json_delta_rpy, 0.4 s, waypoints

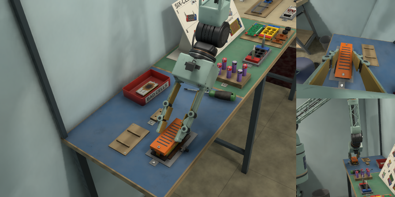R 606 41 62, -1 74 -68, 100 1 0, 55. Base. Camera 186 601 771, 52 -58 -63, -78 -61 -8

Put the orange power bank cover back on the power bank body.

{"arm": {"position": {"x": 0.8, "y": 0.2, "z": -12.1}, "rotation": {"roll": 0.1, "pitch": 0.0, "yaw": 0.0}, "grip": 0.28}, "base": {"forward": 0.0, "left": -0.1, "turn_left": 0.0}}
